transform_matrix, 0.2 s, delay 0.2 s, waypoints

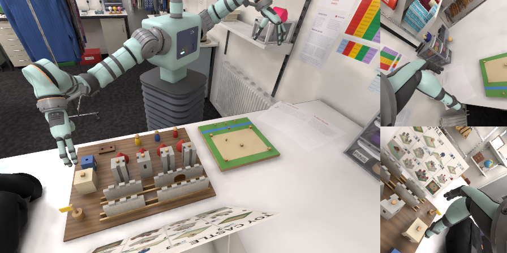R 207 -732 1167, 4 1 -100, 83 -56 3, 81, tips 13 -10 103, 18 89 104, 3 90 105. L 467 -6 1355, 0 0 -100, -100 0 0, 81, tips 13 10 103, 18 -89 104, 3 -90 105. Base. Camera 666 -845 1567, -42 64 -65, 82 57 4
right matrix: 0.555 0.831 0.039 0.207 0.831 -0.556 0.006 -0.732 0.027 0.029 -0.999 1.167; gripper: 0.081; thumb: 0.013 -0.010 0.103; index: 0.018 0.089 0.104; middle: 0.003 0.090 0.105
left matrix: 0.000 -1.000 0.002 0.467 -1.000 0.000 0.001 -0.006 -0.001 -0.002 -1.000 1.355; gripper: 0.081; thumb: 0.013 0.010 0.103; index: 0.018 -0.089 0.104; middle: 0.003 -0.090 0.105
base: 0.000 0.000 0.000

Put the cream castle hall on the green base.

right matrix: 0.591 0.806 0.001 0.185 0.806 -0.591 0.000 -0.740 0.000 0.001 -1.000 1.152
left matrix: 0.001 -1.000 -0.001 0.467 -1.000 -0.001 0.001 -0.006 -0.001 0.001 -1.000 1.355
